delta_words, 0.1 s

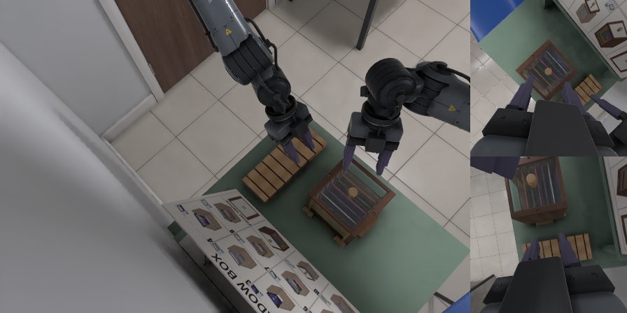R 70 872 353, 33 88 -35, -73 0 -68, 40. L 194 808 288, -9 91 -41, -98 -2 17, 60. Base. Camera 1039, -10 93 37, 99 10 0

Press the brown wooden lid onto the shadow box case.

R right 0 tipaway 0 L right 1 up 6 away 3 tipaway 0 B500500500
